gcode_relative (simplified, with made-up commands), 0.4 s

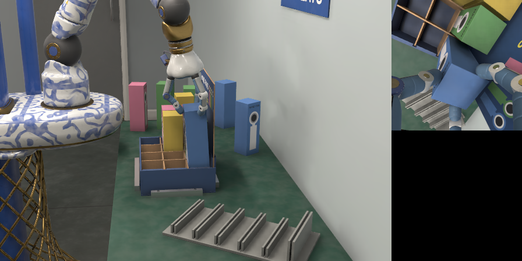R 398 -326 231, 18 7 -98, 98 -8 18, 55, tips 0 -30 145, 34 16 146, -34 17 146. Base. Camera 195 -1552 569, 16 94 -31, 99 -17 0

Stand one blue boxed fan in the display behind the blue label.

G91 G1 X11.0 Y6.8 Z-42.6 A-1.7 B3.5 C0.0 S39.7
